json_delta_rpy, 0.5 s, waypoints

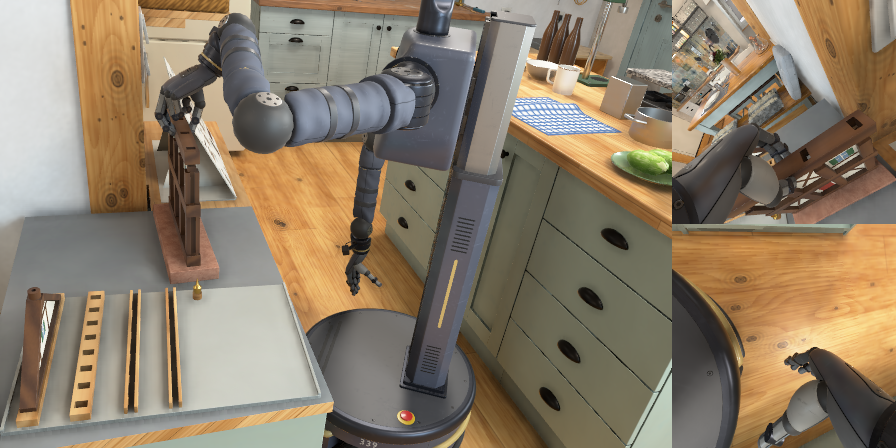R 121 -309 288, -65 17 -74, 69 -29 -67, 96, tips 15 -12 123, 21 106 124, 4 106 125, -13 107 122, -28 104 102. L 502 280 980, 0 0 -100, -82 -57 0, 22, tips 14 -28 124, 23 -65 125, 6 -65 126, -10 -43 56, -22 -42 51. Base. Camera -10 1325 1413, 14 -87 -48, -97 -22 12

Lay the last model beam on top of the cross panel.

{"right": {"position": {"x": -0.1, "y": 0.0, "z": 0.1}}, "left": {"position": {"x": 0.2, "y": 0.3, "z": -10.3}, "rotation": {"roll": 0.3, "pitch": -0.4, "yaw": -1.0}, "grip": 0.07, "thumb": {"thumb_x": 2.0, "thumb_y": -26.3, "thumb_z": -9.1}, "index": {"index_x": -1.7, "index_y": 14.5, "index_z": -4.9}, "middle": {"middle_x": -0.7, "middle_y": 13.6, "middle_z": -5.5}, "ring": {"ring_x": -0.3, "ring_y": 0.5, "ring_z": 0.4}, "little": {"little_x": 0.7, "little_y": 0.9, "little_z": 0.8}}, "base": {"forward": -0.1, "left": 0.0, "turn_left": 0.0}}
